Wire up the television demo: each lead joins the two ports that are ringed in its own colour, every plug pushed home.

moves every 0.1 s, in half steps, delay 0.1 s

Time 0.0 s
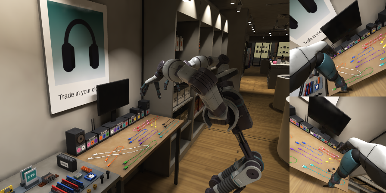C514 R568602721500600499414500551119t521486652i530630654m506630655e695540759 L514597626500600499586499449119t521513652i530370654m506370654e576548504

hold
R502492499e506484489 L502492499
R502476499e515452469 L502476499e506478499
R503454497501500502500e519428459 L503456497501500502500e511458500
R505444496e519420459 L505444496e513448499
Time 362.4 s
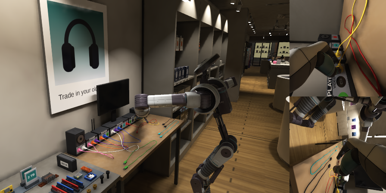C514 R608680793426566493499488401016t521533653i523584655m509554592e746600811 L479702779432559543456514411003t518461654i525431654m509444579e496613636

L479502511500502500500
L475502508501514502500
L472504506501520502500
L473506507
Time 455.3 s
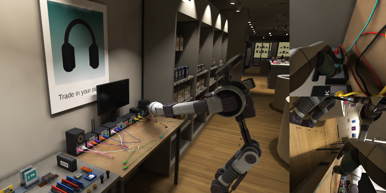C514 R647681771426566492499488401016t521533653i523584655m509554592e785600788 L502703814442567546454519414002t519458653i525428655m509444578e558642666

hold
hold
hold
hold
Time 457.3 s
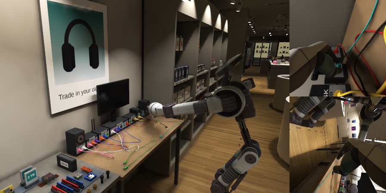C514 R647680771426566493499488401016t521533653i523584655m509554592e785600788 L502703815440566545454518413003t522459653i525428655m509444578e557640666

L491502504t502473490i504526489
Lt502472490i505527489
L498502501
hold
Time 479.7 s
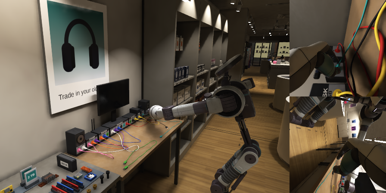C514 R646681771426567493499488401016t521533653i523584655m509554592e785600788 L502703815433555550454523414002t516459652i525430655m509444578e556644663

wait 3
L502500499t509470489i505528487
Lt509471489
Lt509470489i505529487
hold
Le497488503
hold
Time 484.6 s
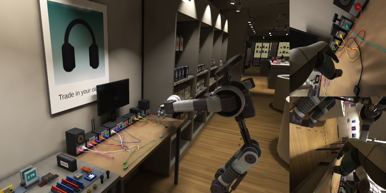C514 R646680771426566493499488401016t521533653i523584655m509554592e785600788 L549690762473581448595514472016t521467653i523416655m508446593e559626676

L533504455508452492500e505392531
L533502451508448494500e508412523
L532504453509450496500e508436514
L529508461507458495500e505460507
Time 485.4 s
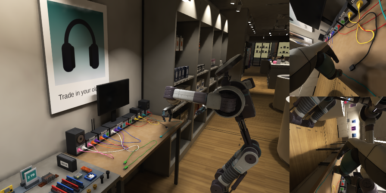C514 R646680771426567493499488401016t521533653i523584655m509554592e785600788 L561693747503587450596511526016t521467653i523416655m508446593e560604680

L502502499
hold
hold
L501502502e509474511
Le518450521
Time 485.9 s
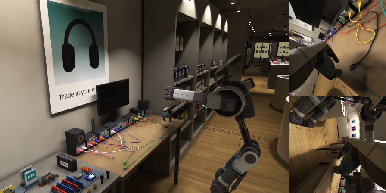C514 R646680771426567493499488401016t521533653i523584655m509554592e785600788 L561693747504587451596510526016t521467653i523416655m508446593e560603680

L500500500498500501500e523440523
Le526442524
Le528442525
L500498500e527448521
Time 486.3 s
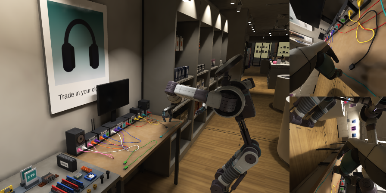C514 R647681771426566493499488401016t521533653i523584655m509554592e785600788 L561693747504587450596511526016t521467653i523416655m508446593e566590686

Le516470511
hold
hold
hold
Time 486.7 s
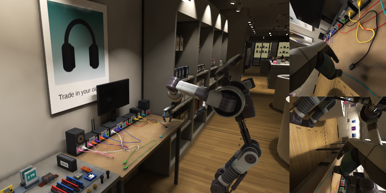C514 R647680771426566493499488401016t521533653i523584655m509554592e785600788 L561693747504587450596511526016t521467653i523416655m508446593e568586687

hold
L499512507490500498500t500502500i499499500e504532509
L496524515481498495500e511566521
L492540521473498494500e522592532
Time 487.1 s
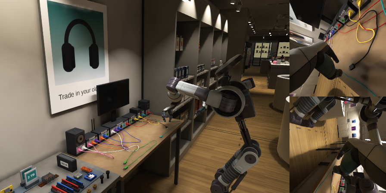C514 R647680771426566493499488401016t521533653i523584655m509554592e785600788 L561694747505584446596511526017t521468653i523416655m508446593e569593689

L490544522472498495500e533596536
L494550516476498495500e536592532
L498550510483500496500
L498546505
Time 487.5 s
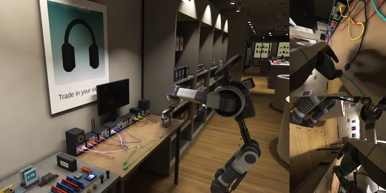C514 R646681771426567493499488401016t521533653i523584655m509554592e785600788 L559702751510574433596511526018t521469653i523415655m508446593e574608695

L501538502498502501500
L500528500e503532501
L500520500
L500514500
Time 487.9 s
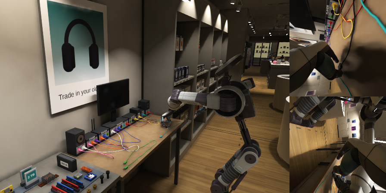C514 R647680771426567493499488401016t521533653i523584655m509554592e785600788 L559710751510571430596511525018t521469653i523415655m508446593e578617697

L499508498t504501501
Lt505501501
Lt507501501
Lt505499501i500503500
Lt505495501i501506500
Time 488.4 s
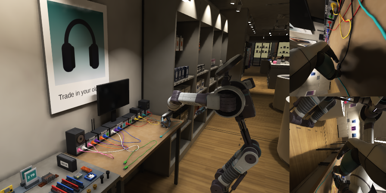C514 R647680771426566493499488401016t521533653i523584655m509554592e785600788 L559711751510571430596511525017t517468653i523415655m508446593e578619697

hold
Lt505494500i501506500
Lt504493500i500506500
Lt504493500i500506500
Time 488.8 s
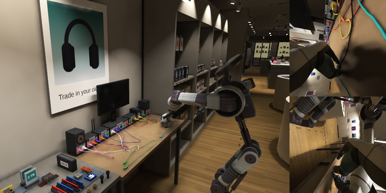C514 R647680771426566493499488401016t521533653i523584655m509554592e785600788 L559711751511571430596511525011t517465653i524422655m508446593e578619697

Lt505493500i501506500
Lt505497499i500502499
Lt505491498i501508498m500500499
Lt506485496i502513496m500501496
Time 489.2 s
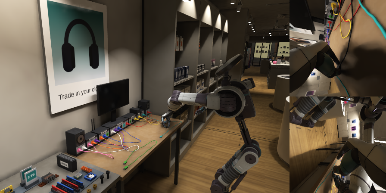C514 R647680771426566493499488401016t521533653i523584655m509554592e785600788 L559711751510571430596511525008t517463654i524425655m508446593e578619697

Lt506481495i503518494
Lm500500496
Li503518494m500500496
Lm500500496
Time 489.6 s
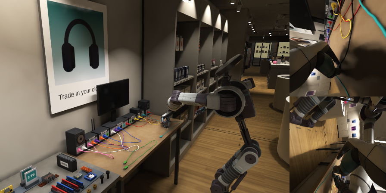C514 R647680771426566493499488401016t521533653i523584655m509554592e785600788 L559711751510571430596512525005t517461653i524426655m508446588e578619697

Lm500500496
L500502500
L497484499500502500500m500500496
L489460496500508500500
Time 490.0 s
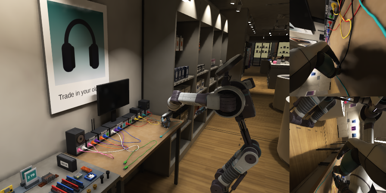C514 R647680771426567493499488401016t521533653i523584655m509554592e785600788 L559711751510571430596512525005t518461653i524426655m509446584e578619697

L470440487500522500500t504484496i502515495m500500496e456446464
L452436475500536500500t503489498i501510497m500499497e433454442
L437448471502546499500t503490498i501509497e422470420
L429462467502552499500t503488497i502511497m500499498e420484411
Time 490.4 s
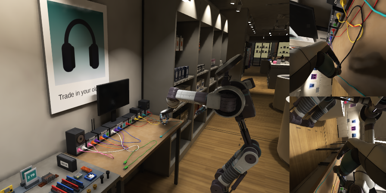C514 R647680771426566492499488401016t521533653i523584655m509554592e785600788 L551699748495571430599512505006t518462653i524426655m509445580e569610690

L425472467500554500500t503486496i502512496m500499499e429468411
L427484466500554500500t503484496i502514496
L427484466500554500500t503483495i502516494
L429490463500554500500t504482495i503518494
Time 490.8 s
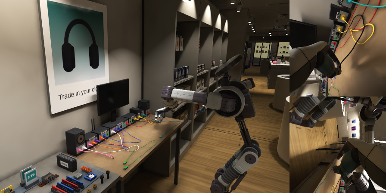C514 R646680771426566493499488401016t521533653i523584655m509554592e785600788 L534693741469571437593511466006t518461653i524426655m509444578e554603671

L429494461500554500500t504482495e447472392
L424496461500554500500i503517494e448482381
L422500460500554500500e456476378
L422500462502556499500e465468378
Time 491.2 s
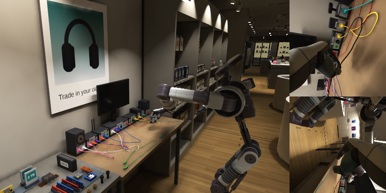C514 R646680771426566493499488401016t521533653i523584655m509554592e785600788 L517692733446570453573511432006t518461653i524426655m509444578e543595649

L425504463502556499500e469482372
L422504462500554500500e471508358
L417504460500554500500e477532346
L413504459502556499500e488534351
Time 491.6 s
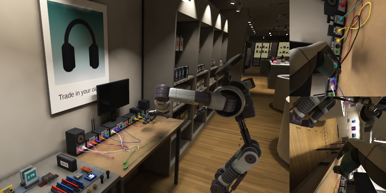C514 R647680771426566493499488401016t521533653i523584655m509554592e785600788 L501692727432570478540510409006t518461653i524426655m509444578e536592623

L411508460502556499500e497520373
L408508464502556499500e503510401
L407510466502556499500e504512424
L401514469502556499500
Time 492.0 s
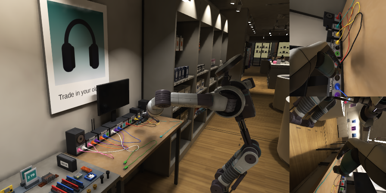C514 R646680771426566493499488401016t521533653i523584655m509554592e785600788 L482693720429570507500510400006t518461653i524426655m509444578e535596597

L397520473500552500500
L396524477500548500500
L407526486500540500500
L423528494501528497500
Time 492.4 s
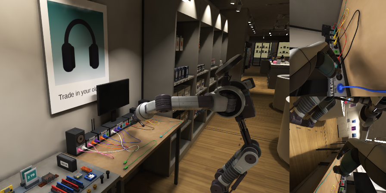C514 R646680771426567493499488401016t521533653i523584655m509554592e785600788 L462697716436570532464510407006t518461653i524426655m509444578e535603590

L446522506502516499500
L465518511
L483510507500502500500
Lt503487497i502512496
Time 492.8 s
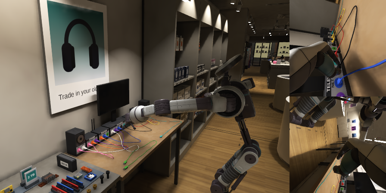C514 R646680771426567493499488401016t521533653i523584655m509554592e785600788 L452701717441570539454511412006t518461653i524426655m509444578e535613598

Lt502491498i501508498
hold
hold
hold
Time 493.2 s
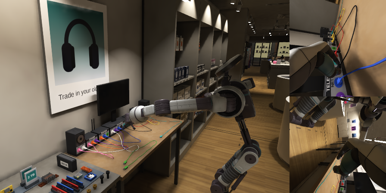C514 R646680771426566493499488401016t521533653i523584655m509554592e785600788 L452701717441570540454511412006t518461653i524426655m509444578e535613599

L498500501t502490498i501510497
L495500504502500495500i501511497
L493500505503500492500
L493500505503500492500t502489497
L493500505502500495500
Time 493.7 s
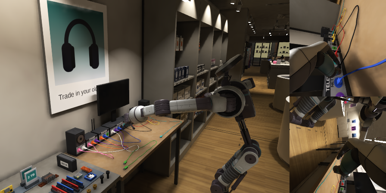C514 R646680771426567493499488401016t521533653i523584655m509554592e785600788 L451701718444572541454514412006t518462654i524426655m509444578e535614601

L494500502
L496500502
L499500503
L497500503
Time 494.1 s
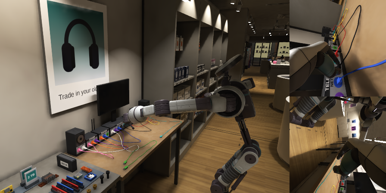C514 R646680771426566493499488401016t521533653i523584655m509554592e785600788 L450701718445572541454515412006t517461653i524426655m509444578e535615602

L496502502
L496502500t502488497i502512496
L495502504t502486496i502514495
L495500504t503484496i503516495
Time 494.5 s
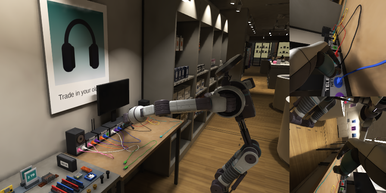C514 R647680771426566493499488401016t521533653i523584655m509554592e785600788 L450701718445572541454515412006t518461653i524426655m509444578e535615602

L494500501t503482495i503517494
L492500501t503480494i503518493
L493502505t503478493i503520492
hold
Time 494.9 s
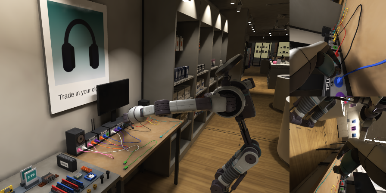C514 R647680771426566493499488401016t521533653i523584655m509554592e785600788 L449701719445572541454515412006t518462653i525427655m509444578e535615603

L493502503
L491502504
L498502501
hold
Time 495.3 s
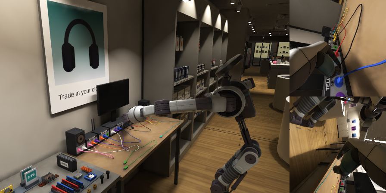C514 R647680771426566493499488401016t521533653i523584655m509554592e785600788 L449701719445573541454515412005t518461653i525427655m509444578e535615603

hold
hold
hold
hold
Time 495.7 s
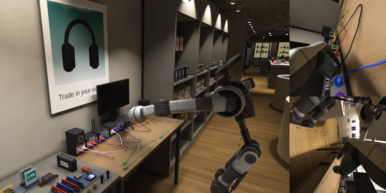C514 R646680771426566493499488401016t521533653i523584655m509554592e785600788 L449701719445572541454515412005t517461653i525427655m509444578e535615603

Lt504477493i503520492
L496502502t506467488i505530487m500500501
L494502502504500498500t507463486i506534484
L490502502
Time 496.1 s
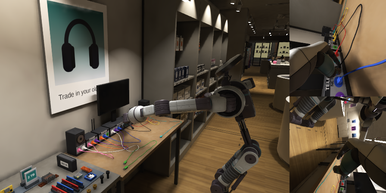C514 R647680771426566493499488401016t521533653i523584655m509554592e785600788 L449701719445572541454515412005t517461653i524427655m509444579e535615603

L488502503503500497500t507463485
L487500506m500500499
L485502506502500499500
L483504507
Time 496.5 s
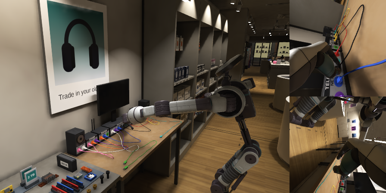C514 R647680771426566493499488401016t521533653i523584655m509554592e785600788 L448701719446573543455518413005t516461653i524428654m509444579e535617604

L481504506
L479504507t509463485
L482506508
L479504507
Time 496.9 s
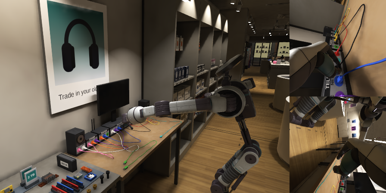C514 R647680771426566493499488401016t521533653i523584655m509554592e785600788 L448701719447573543454518413004t517461653i525427655m509444578e535618605

L477506508
L474506509
L471506508
L496506502500500500500
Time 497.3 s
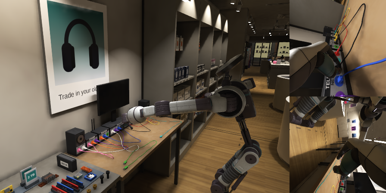C514 R647680771425566493499488401016t521533653i523584655m509554592e785600788 L447701719447573543454518413004t519460653i525427655m509444578e535618606

hold
L494506502
hold
hold
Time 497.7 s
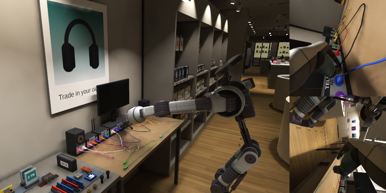C514 R646680771426566493499488401016t521533653i523584655m509554592e785600788 L447701719447573543454518413004t518460653i524426655m509444578e535617605

hold
L498502501
hold
hold
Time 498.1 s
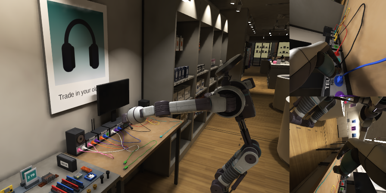C514 R647680771426566493499488401016t521533653i523584655m509554592e785600788 L447701719447573543454518413004t518460653i524426655m509444578e535617605

hold
L500500500
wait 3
Lt507466487i506534485
L498502501t503483495i502517494
L494502501t500501500i499500500
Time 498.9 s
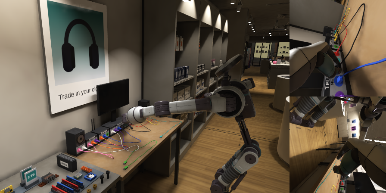C514 R646680771426566493499488401016t521533653i523584655m509554592e785600788 L447701719447573543454518413004t518460653i524426655m509444578e535617604

L494502501501500502500i500499500
Lt500501500
hold
Lt500501500i500500499
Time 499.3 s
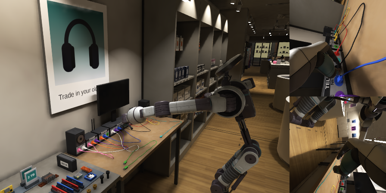C514 R647680771426566493499488401016t521533653i523584655m509554592e785600788 L447701719446572543454518413008t518462653i524423656m509444578e535618605

Lt500505500i499496499m500500502
Lt502508500i498492499m500501506
Lt503506500i498492499m500501505
Lt504506501i500496500m500501509
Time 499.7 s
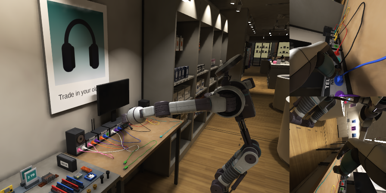C514 R647680771426566493499488401016t521533653i523584655m509554592e785600788 L447701720446572543454518413013t518464652i523418655m509445582e535618605

Lt504505501m500499505
Lt503505501i500502500m500499505
Lt503505501m500500503
Lt503505501m500500503
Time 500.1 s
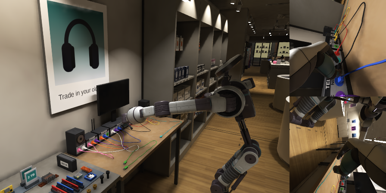C514 R647680771426566493499488401016t521533653i523584655m509554592e785600788 L447701720446572543454518413016t520466653i523416655m509445588e535618605

L508492494500496500500
L523474488500492500500t503505501m500500502
L545460483500484500500
L569458479499476498500t499499500m500501502
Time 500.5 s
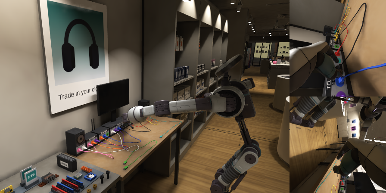C514 R646681771426566492499488401016t521533653i523584655m509554592e785600788 L449699718445572541457517412019t523470653i523417654m509445591e535615601

L590464476499466498500t498497500
L603472475497458499500
L609482475497452497500
L611488474497448497500
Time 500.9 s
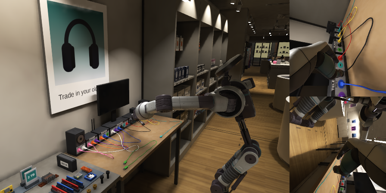C514 R646680771426566493499488401016t521533653i523584655m509554592e785600788 L466691713437573526480517404017t522469654i523417654m509446593e536600586

L608494473497446497500t500499500e503482488
L606498474497448497500e499516498
L604502474497448497500e496522515
L603502475498446496500e491516541
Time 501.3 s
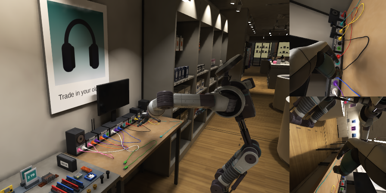C514 R647681771426566492499488401016t521533653i523584655m509554592e785600788 L489690706433574500518515403016t522468654i523417654m509446593e537595582

L603502477498446496500e490514557
L603506477497446497500e489522570
L601502480497446497500e491522585
L602510478498446494500e493524595
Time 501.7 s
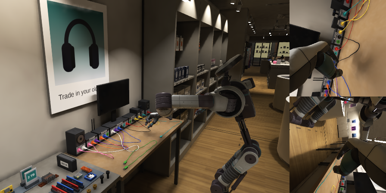C514 R646680771426566493499488401016t521533653i523584655m509554592e785600788 L514690699442576471558514420016t522467654i523417654m509446593e535600595

L595510478498448494500e496516597
L583512481497454497500e499526583
L569512488497462499500e502532569
L552518490497470497500
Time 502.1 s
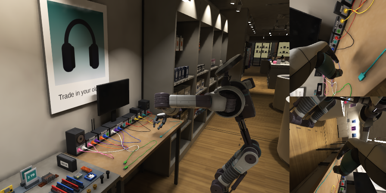C514 R646680771426566493499488401016t521533653i523584655m509554592e785600788 L532691693455577455580512441016t522467654i523417654m509446593e534603607

L535518496498480496500
L515510500499490498500
hold
hold
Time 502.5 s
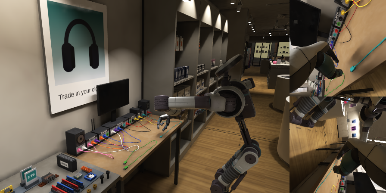C514 R646680771426567493499488401016t521533653i523584655m509554592e785600788 L541694691464577448588511454016t522467654i523417654m509446593e535609614

hold
hold
L503516501493500503500t500499500i500499501
L505534502486502508500t500497499i500500501
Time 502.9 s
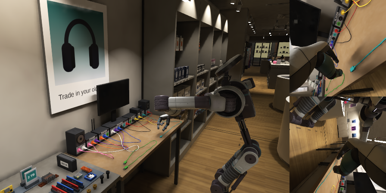C514 R646680771426566493499488401016t521533653i523584655m509554592e785600788 L541694691464577447588511454016t522467654i523417654m509446593e535609615

L509546505482504510500t500492498i501506499m500500498e509522555
L509550505482504510500t499500500i500502500m500499500e511526556
L508548503486502508500e510528544
L505546502t500504501m500500501e507528527
